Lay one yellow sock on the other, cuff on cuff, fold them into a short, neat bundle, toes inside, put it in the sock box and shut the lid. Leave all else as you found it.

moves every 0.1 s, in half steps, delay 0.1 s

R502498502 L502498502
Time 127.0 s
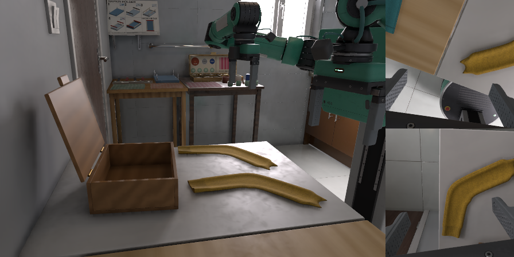C517 R543535484500600499540500408110e531495575 L571540377500600500460500591110e656498341

B505499496
B515498485
B528495473
B535494466
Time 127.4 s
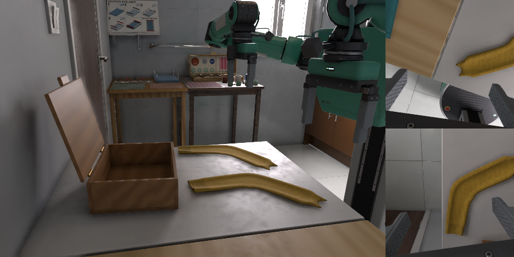C517 R540534486499600499537500407110e529495577 L565540378499600500462500593110e651498340

B533494468
B521497479
hold
hold
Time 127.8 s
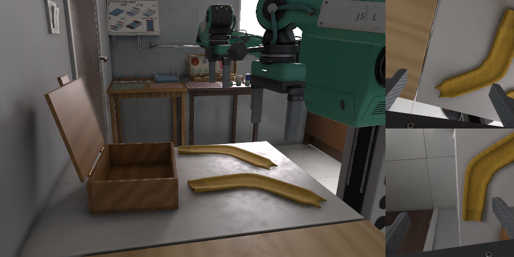C517 R525536494500600499530499405110e524495586 L541541384500600500469500595110e624498340

hold
hold
hold
hold
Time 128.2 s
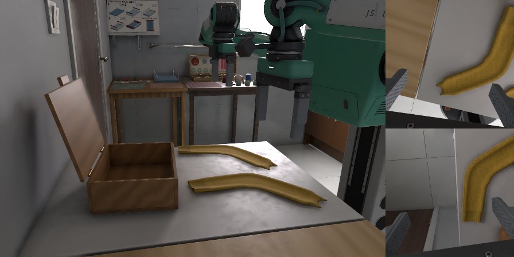C517 R527535494500600499530500405110e524495586 L544540384500600500469500595110e624498339

hold
hold
R502498502
hold
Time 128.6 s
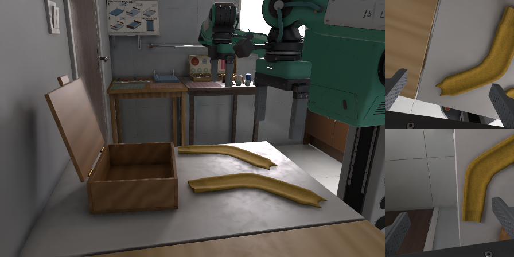C517 R527535494500600499530500405110e524495586 L544540384500600500469500595110e624498340

R500500502500500500460 L500498504500500500460
R494504497500512500460 L506502518500498500460
R485510487500528500460 L511508535500494500460
R472516481500544500460 L515512555500490500460
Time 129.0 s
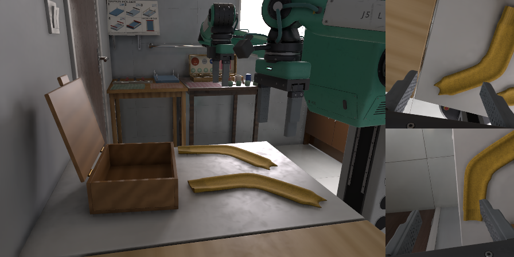C517 R526536493500600500524500403067e524495585 L544541386500600500468500595073e624498340

R463520475500554500470 L517516569500488500464
R461522472500560500500 L519518576500488500500
R461524472500562502500 L520518578500488500500
R461524474500560502500e491500471 L522518578500488500500e464492518
